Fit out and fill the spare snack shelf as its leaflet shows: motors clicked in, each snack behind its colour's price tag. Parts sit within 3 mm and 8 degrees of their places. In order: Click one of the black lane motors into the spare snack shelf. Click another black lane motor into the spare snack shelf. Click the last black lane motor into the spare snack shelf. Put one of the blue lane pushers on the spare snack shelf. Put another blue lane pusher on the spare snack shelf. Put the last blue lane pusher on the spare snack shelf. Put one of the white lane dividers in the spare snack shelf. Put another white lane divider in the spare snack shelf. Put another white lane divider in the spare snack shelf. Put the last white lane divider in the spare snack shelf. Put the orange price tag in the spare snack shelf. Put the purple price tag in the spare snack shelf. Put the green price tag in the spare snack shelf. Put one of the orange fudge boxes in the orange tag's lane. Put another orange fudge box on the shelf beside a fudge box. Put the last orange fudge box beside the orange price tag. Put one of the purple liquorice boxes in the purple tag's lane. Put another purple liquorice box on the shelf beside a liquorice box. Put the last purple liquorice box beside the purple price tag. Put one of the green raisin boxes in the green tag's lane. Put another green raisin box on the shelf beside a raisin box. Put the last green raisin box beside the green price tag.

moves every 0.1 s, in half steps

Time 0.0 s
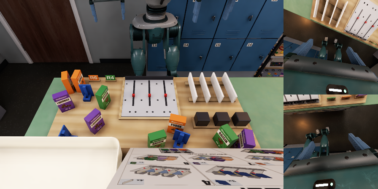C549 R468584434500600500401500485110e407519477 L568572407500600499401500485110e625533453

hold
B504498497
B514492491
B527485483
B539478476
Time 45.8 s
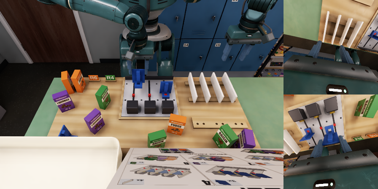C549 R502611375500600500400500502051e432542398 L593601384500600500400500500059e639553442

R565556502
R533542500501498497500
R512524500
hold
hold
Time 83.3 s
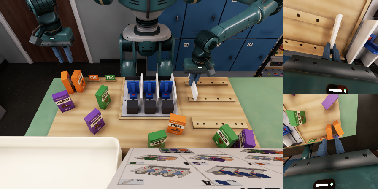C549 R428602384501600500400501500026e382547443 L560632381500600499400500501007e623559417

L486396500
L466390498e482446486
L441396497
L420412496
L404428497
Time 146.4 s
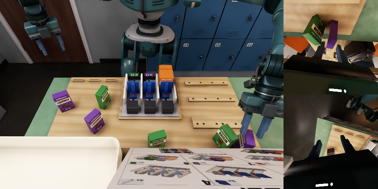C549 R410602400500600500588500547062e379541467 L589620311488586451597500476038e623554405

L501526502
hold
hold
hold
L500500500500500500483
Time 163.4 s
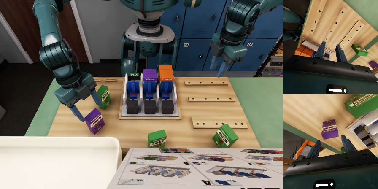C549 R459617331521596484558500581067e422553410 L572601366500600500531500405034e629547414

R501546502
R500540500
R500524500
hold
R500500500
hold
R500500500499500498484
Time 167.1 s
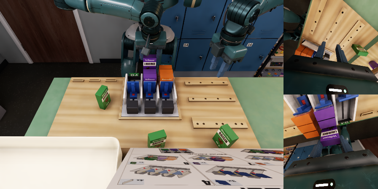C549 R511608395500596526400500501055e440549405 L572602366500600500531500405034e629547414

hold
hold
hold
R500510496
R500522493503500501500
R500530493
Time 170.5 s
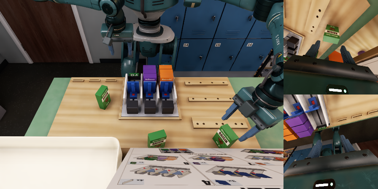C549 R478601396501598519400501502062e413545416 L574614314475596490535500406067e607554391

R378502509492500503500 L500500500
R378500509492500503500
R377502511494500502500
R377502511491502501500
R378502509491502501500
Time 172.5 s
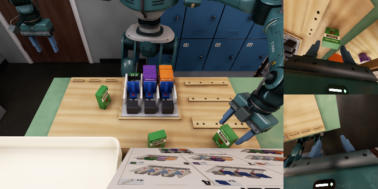C549 R402602402500600500400500503062e376552472 L574622314475596490535500406067e607557391

L498526501
hold
L500500500
hold
L500500500500500500484
L500500500
hold
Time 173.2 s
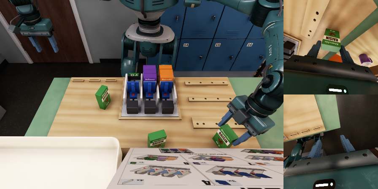C549 R402602402500600500400500503062e376552472 L574624314475596490535500406058e607558391

hold
L500496500
L498476501
L492450505500504500494
L472426523500520500500
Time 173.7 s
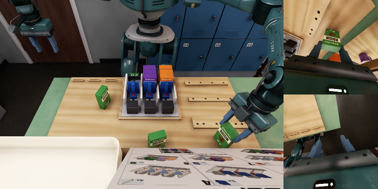C549 R402602402500600500400500503062e376552471 L573619315475596491534500406055e608556391

L448418542500536500500
L425432561500550500500
L410452575502560499500
L404462580502564499500e487474494
L404464580503566501500
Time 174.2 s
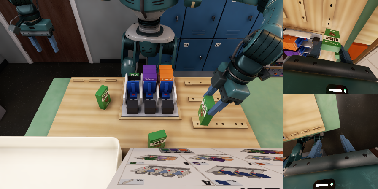C549 R402602402500600500400500503062e376553471 L553602331475597502488499401055e609548393

L403464582503568501500
L403464582501566502500
L405464579501564502500
L405464579500566500500
L405464579500566500500
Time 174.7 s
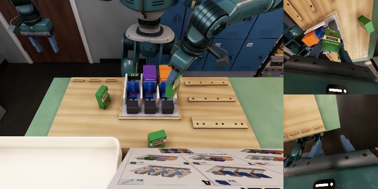C549 R402602402500600500400500503062e376553471 L527593353481597517432499427055e598544388

L405466579501566502500e430476475
L405472579501566502500
L406480580500566500500
L408494579500564500500
L413512572500560500500
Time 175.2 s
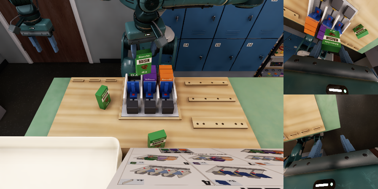C549 R402602402500600500400500503062e376552471 L502587375495597524402500480055e576540382

L441558549501542502500
L471596525501520502500e470542490
L493596507501506502500e491540494
L500572500500502500500
L500538500
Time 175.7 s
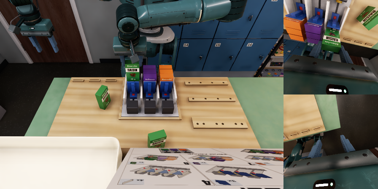C549 R402602402500600500400500503062e376553471 L493606382500597526400500501055e567548379

L500514500
hold
hold
hold
L501516497
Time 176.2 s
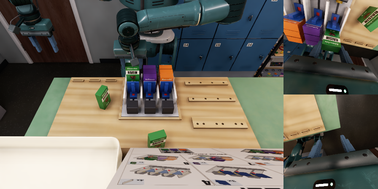C549 R402602402500600500400500503062e376553472 L493608382500597525400500501055e567549379

L502534492
L501544490
L499546491
L500538496
L501528497
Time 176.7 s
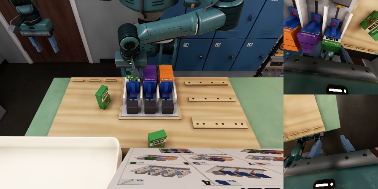C549 R402602402500600500400500503062e376553471 L493618380500597526400500501055e566555379

L499518498
L500512500
L500506500
hold
L500504500
hold
R500500500 L500500500
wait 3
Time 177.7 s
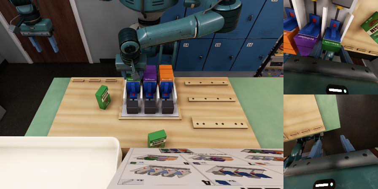C549 R402602402500600500400500503062e376553472 L493621379500597525400500501055e566556379

L500500500500500500510
L500502500500500500507
hold
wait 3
L500498500
L500482500
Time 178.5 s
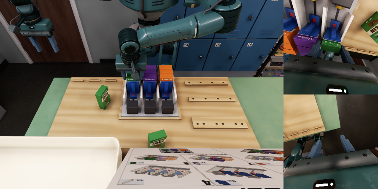C549 R402602402500600500400500503062e376553472 L493621379500597525400500501062e566557379

L500460500
L502436492498498501500
L506422480496496500500
L516442447488494500500
L528482409480488498500
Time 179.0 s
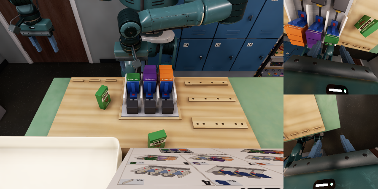C549 R402602402500600500400500503062e376553472 L495606374499598521400499498062e568549379

L536504388476486499500
L537508382475486497500
L538508384475486497500e503492501
L536506385475486497500
L538506384473484495500
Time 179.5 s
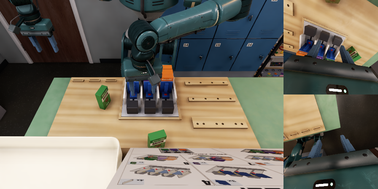C549 R402602402500600500400500503062e376553472 L505607343500600499401500485062e571547380

L538506384472484494500
L537508387473486495500
L536512392475488494500
L528524416480490494500
L516534447486494497500
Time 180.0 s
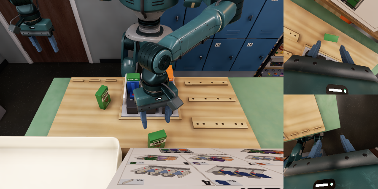C549 R402602402500600500400500503062e376553472 L514610315506597478404500472062e565550379

L506528475
L502514492497498499500
hold
hold
hold
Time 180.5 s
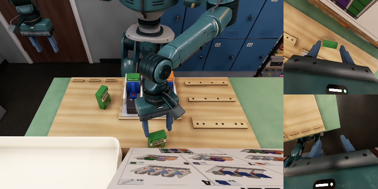C549 R402602402500600500400500503062e376553472 L515614312507597475404500471062e563553379

hold
L498520501500502500505
L498538501
L499548503
L500542500
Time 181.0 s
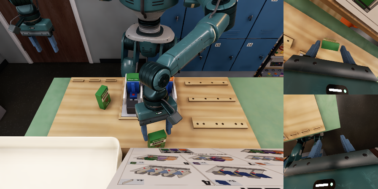C549 R402602402500600500400500503062e376553472 L515622312507597475404500471067e563556379

L500526500
L500508500
hold
hold
L500500500500500500484
hold
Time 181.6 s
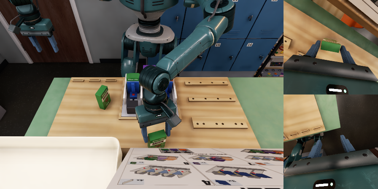C549 R402602402500600500400500503062e376553472 L515624312507597475404500471062e563558379

hold
hold
L500496500
L500478500500500500494
L500454500
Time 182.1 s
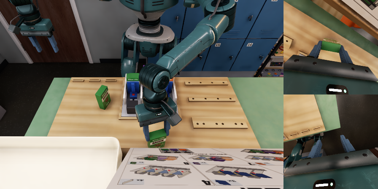C549 R402602402500600500400500503062e376553472 L515621312507596475404500471055e563557379

L498422508
L493404523500502500500
L484408550500506500500
L477422576502508499500
L473438595502510499500e534446512
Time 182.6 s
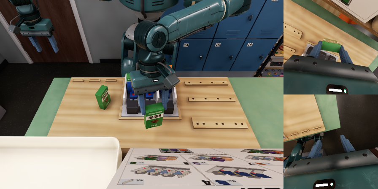C549 R402602402500600500400500503062e376553472 L511598325506596474403499476055e570544380

L470450602502512499500
L470456606502512499500
L470456606500512500500
L470456606501512502500
L468456607503512501500
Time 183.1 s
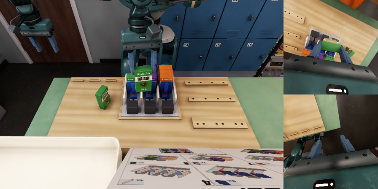C549 R402602402500600500400500503062e376553472 L503586353503596473401499487055e575533383

L468460607502512499500
L465466610502512499500
L464482612502512499500e473470510
L467500608503512501500e469476508
L475534584501510502500
